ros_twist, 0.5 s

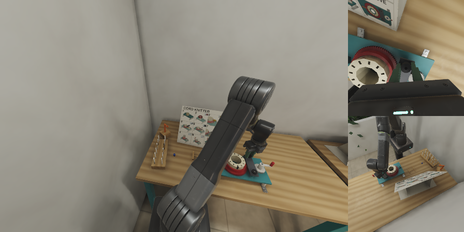R 436 -417 929, 0 0 -100, 29 -96 0, 27. Base. Camera -80 6 1562, 82 8 -57, 10 -100 0

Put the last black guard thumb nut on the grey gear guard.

twist: {linear: {x: -0.001, y: -0.001, z: 0.000}, angular: {x: 0.00, y: 0.01, z: -2.12}}
gripper: {position: 0.001}
cmd_vel: {linear: {x: 0.000, y: 0.000}, angular: {z: 0.000}}
